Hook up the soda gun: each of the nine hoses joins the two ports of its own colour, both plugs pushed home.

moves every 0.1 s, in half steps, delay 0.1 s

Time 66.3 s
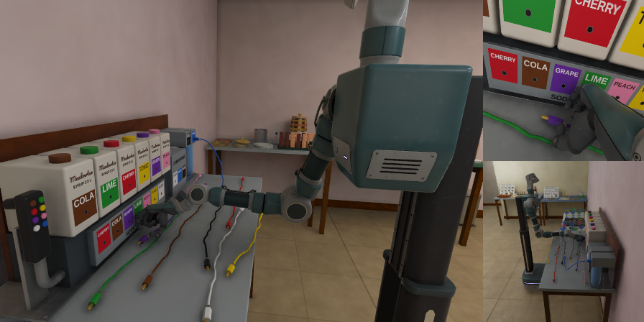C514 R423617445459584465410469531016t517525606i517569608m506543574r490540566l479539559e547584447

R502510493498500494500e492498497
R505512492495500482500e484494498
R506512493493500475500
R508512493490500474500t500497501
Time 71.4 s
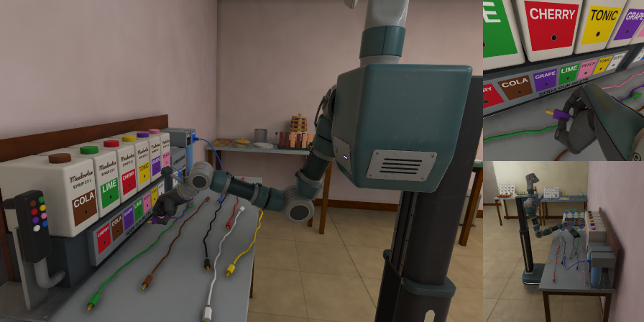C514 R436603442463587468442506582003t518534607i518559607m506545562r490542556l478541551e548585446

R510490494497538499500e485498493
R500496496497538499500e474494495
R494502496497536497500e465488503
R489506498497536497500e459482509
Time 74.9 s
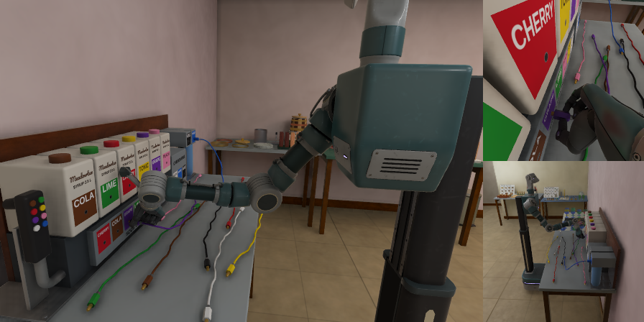C514 R416607444445583499520515597003t516534607i518560607m506545562r490543556l478542551e519572436

R481492495
R477490496
R475490497
R477492496
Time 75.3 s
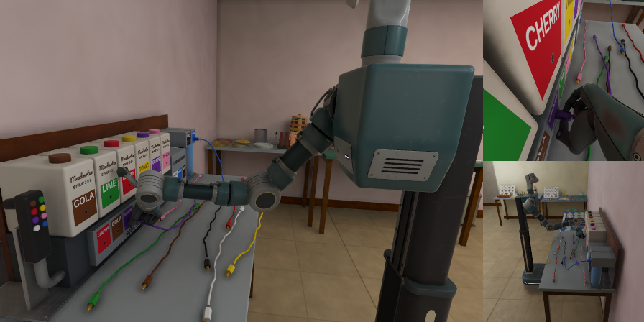C514 R414607443445583499521515597002t515536605i518560607m506545562r490543556l478542551e516571435

hold
hold
R495492498t505518489i504480488
R504492500501498504500t505512493i503486492m500499503r500499502l500499501
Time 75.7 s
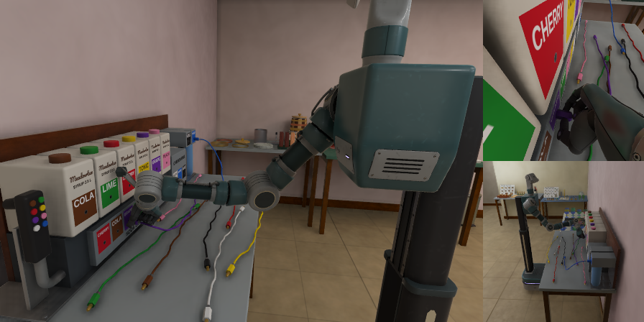C514 R415607443444583499520515597002t515535606i518560608m506545562r490543556l478542551e517571436

R504494500t503500499i500499498m500498507r500499504l501498505
R506490500t502493500i499508500m500500508r500497507l501497506
R516472498t502491501i499510500m500500509r500498509l501498506
R531456497500498500500t501490503i499509500r500499507e516510520
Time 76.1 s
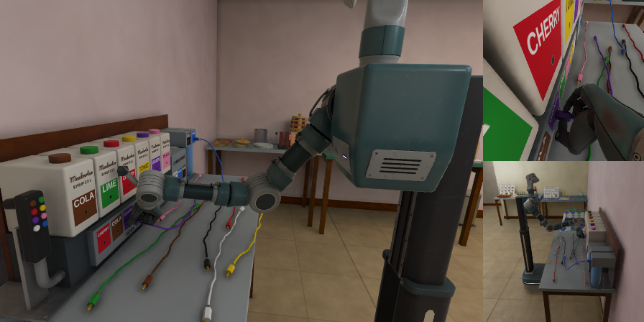C514 R416604443444583499520515597011t517529606i517567608m506544571r490540563l479539557e519572437

R542452486502486499500t500495500i499503500
R544454475503472501500l500500502
R537464467504466500500l500500501e535512540
R527476464504464500500i500499500e528506541
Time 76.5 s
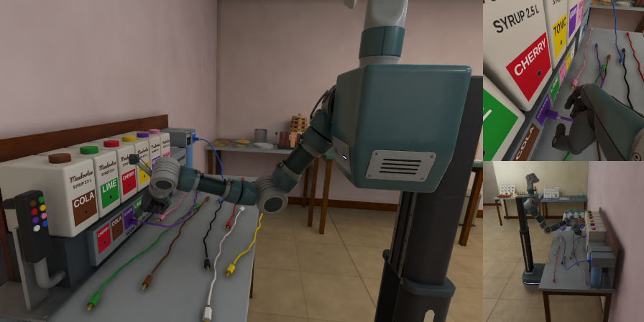C514 R424594439444582491503513599017t517524606i517570608m506544574r490540566l479539559e526576444

R522484464504462500500e528506534
R524486463504462500500
R522486464504462500500
R518488463504462500500
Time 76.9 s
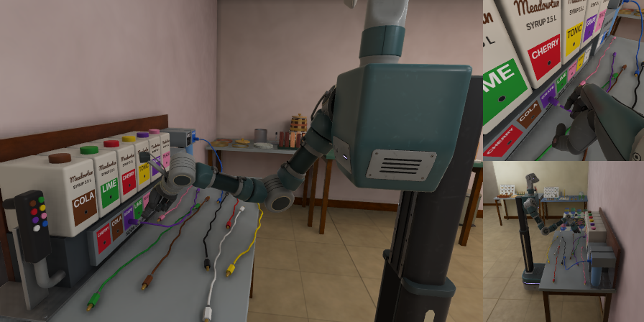C514 R430591431448583478475510596017t517524606i517569608m506544574r490540566l479539559e532577450

R512496463504462500500
R504504464503462501500
R496510463503462501500e506492528
R495510464504462500500
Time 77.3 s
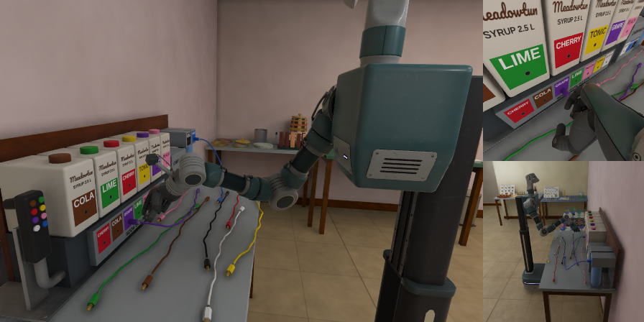C514 R431592421457584465445506583017t517524606i517569608m506544574r490540566l479539559e535577455

R495510464504462500500
R496510463504462500500
R496510463504462500500
R495510464503462501500
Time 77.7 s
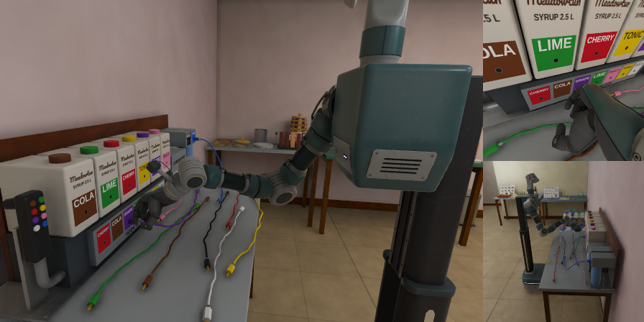C514 R430595414467585459426504567017t517524606i517569608m506544574r490540566l479539559e534575459

R494512462503462501500
R494512462504462500500
R494510462504462500500
R494510462503462501500e478478515
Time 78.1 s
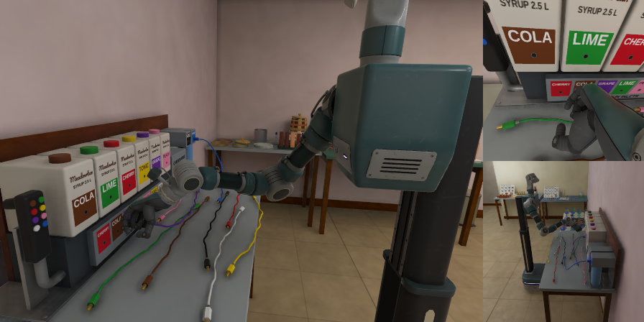C514 R429598405481586453408502540017t517524606i517569608m506544574r490540566l479539559e531572462

R496510461503462501500e475478514
R494512462504462500500e472480506
R489518455504462500500e468480495
R484524448504464500500
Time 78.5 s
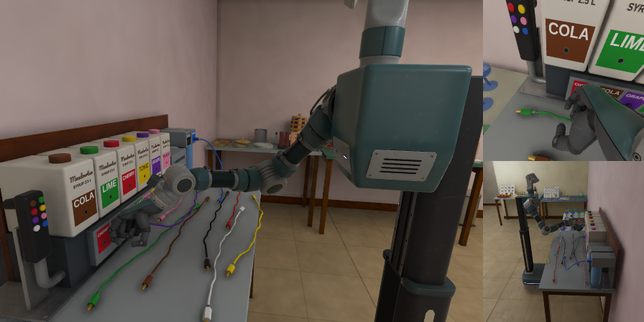C514 R427602396495587452401501512017t517524606i517569608m506544574r490540566l479539559e525567463

R480532448503468501500
R479534450503474501500
R484528459503482501500
R489518472503488501500
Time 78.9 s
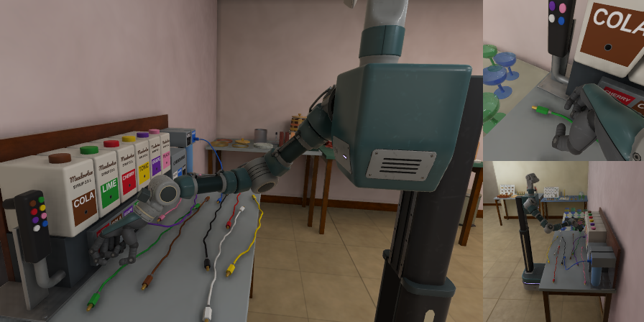C514 R423609387503588453400500494017t517524606i517569608m506544574r490540566l479539559e517565456

R495508487501494502500
R500502494
R503500497500500500500
R504500499
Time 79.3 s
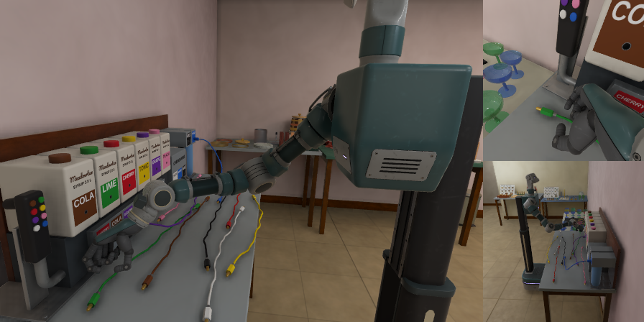C514 R422609386503588453400500493017t517524606i517569608m506544574r490540566l479539559e516564454

R503502497
R499510487
R494518474502498499500
R491528465
R489534461
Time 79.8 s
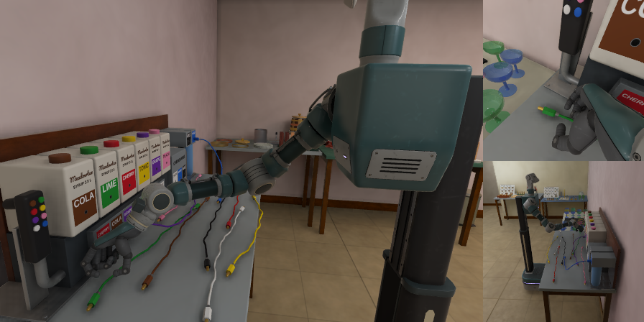C514 R421613381504589454400500492017t517524606i517569608m506544574r490540566l479539559e514565449

R490536469500500500500
R493530481
R495522491
R498514494
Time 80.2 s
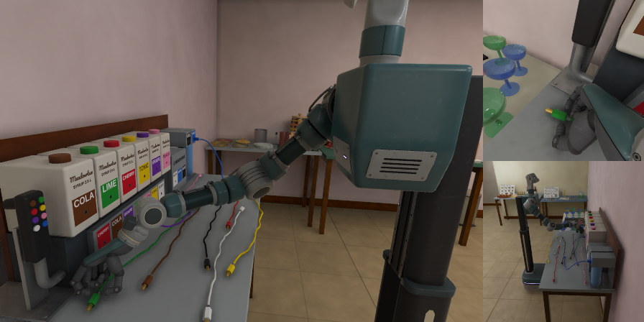C514 R419620377504589454400500491017t517524606i517569608m506544574r490540566l479539559e512565443

R500506496
hold
hold
R501500497
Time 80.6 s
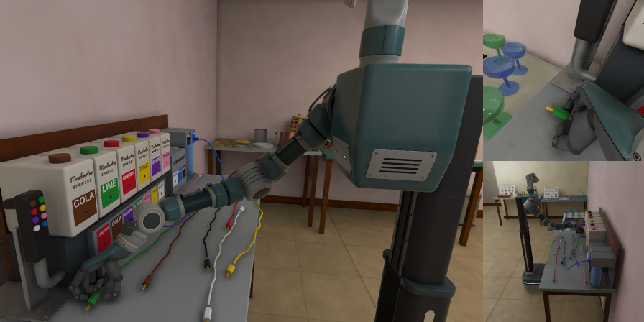C514 R419621377504589454400500492017t517524606i517569608m506544574r490540566l479539559e512565442

hold
Rt500504500i500495500
R501500497
R502502499i501495500
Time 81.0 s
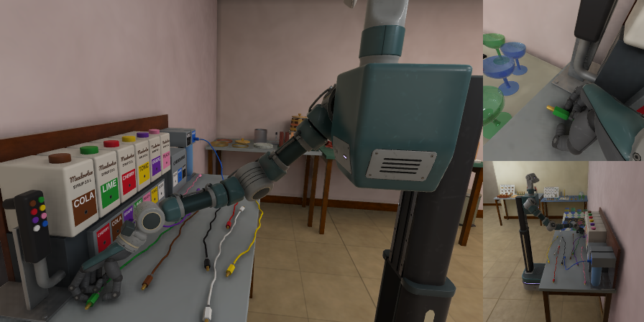C514 R419621377504589454400500492014t517526606i517567608m506544574r490540566l479539559e512565442

Rt501503500i501495500
R504500499i500495500
Rt500502500i500495500
Rt500503500i500499500
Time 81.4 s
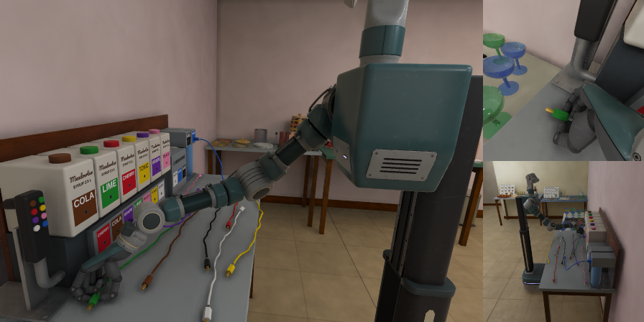C514 R419621377504589454400500492007t518530606i518561608m506544574r490540566l479539559e512565442

Rt500502499i501496498r500500499
Rt501511495i502489494m500500497r500500497l500501498
Rt502518491i504482489l501500497
Rt501515493i503485492m500500497r500500497l501501497
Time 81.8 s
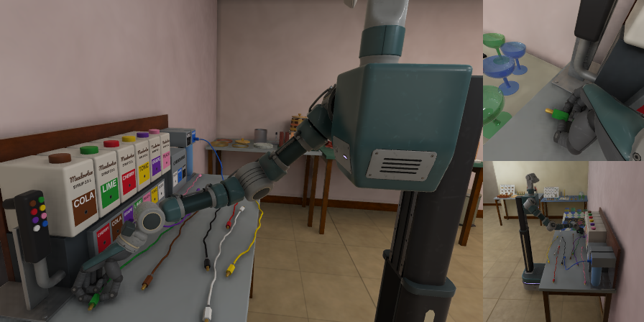C514 R419622377504589454400500492004t518532606i519558606m506544572r490540564l479539558e512566442

Rt501511495i502490496m500500497r500500497l501501498
Rt501509496i502492497m500500497r500500497l500500498
Rm500500497r500500497l500500498
R501500497t501509495i501491496m500500497r500500497l500500498
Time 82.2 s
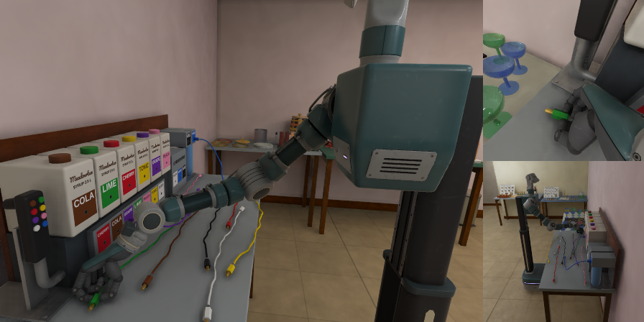C514 R419621377504589454400500492003t518533607i520558607m506544569r491540561l479540555e512565442

hold
Rt501511494i501489495m500500497r500501498l500501498
R501494497t501515492i502486493m500500497l500501498
R501480497t501517491i502484491r499501498
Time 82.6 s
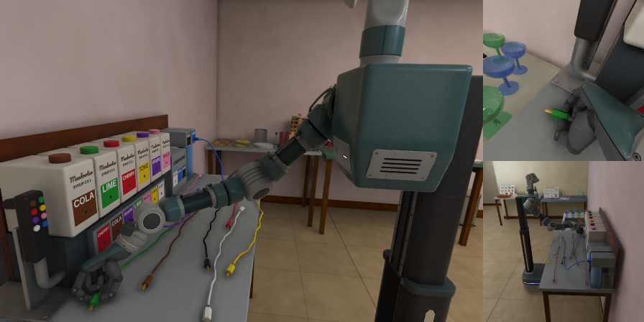C514 R419621377504589454400500492003t518533607i520558607m506544565r491540558l479541553e512565442

R504460500500502500500t501512493i501488494m500501498l500501498
R513440506500504500500t501509495i502491496r499501499
R528432517499512498500e515500544
R547428533499524498500t501510494i502490495r500502499
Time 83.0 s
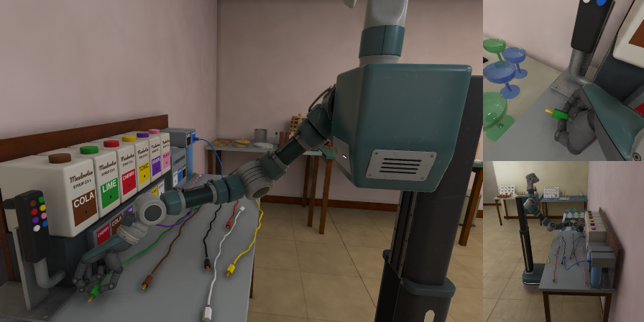C514 R421610378502589454400501496004t518533607i519558607m506545563r490542556l478542551e514565449

R562430545499534498500t501513493i502488494
R567432547497536497500t502515491i502486492
R567434547497536497500t503517490i503484491
R565434548499536496500t503518489i502483489
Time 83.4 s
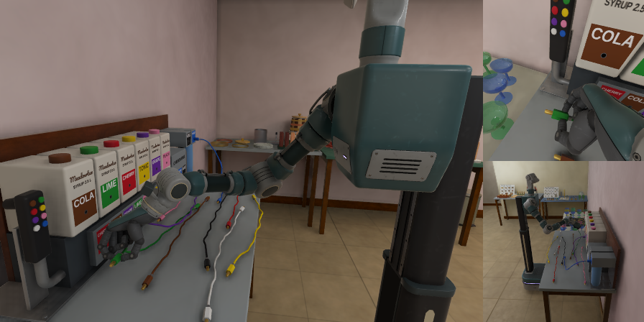C514 R433596388493588453402502519003t517533607i520558607m506545563r490543556l478542550e525570459

R565434546499536496500t503520488i503481488
R565434546499536496500
R565436546499536496500
R561440547499536496500e515498518
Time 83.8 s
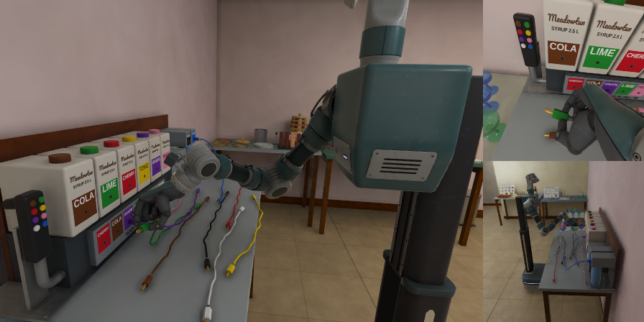C514 R448580400480587455412505548003t517533606i519558607m506545563r490543556l478542550e533572464

R544458547499534496500
R519488550500534496500
R498512550500536494500
R485524551499536496500
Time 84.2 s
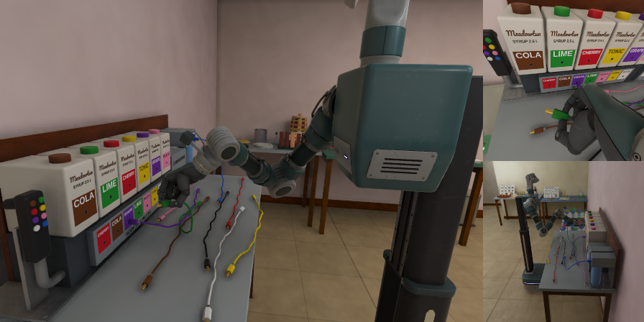C514 R453575410472587460426507567003t517533607i519558607m506545563r490543556l478542550e535572466

R480530553499536496500t502516491i503484491
R480530555499536496500t502511494i502488494m500501499r500501499
R481528552499536498500t502509495i502491495e503502497
R481530552499536498500e500502496
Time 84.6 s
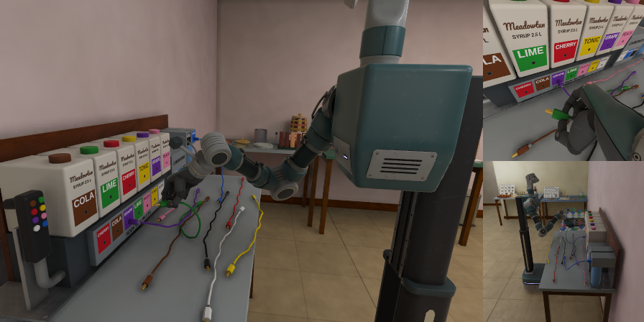C514 R448582423465587467447510584004t517533607i518558608m506545562r490543555l478542550e537574464

R479530553499536498500t501509495e497504493
R481530552499536498500
R481528552499536498500
R479528553499536496500
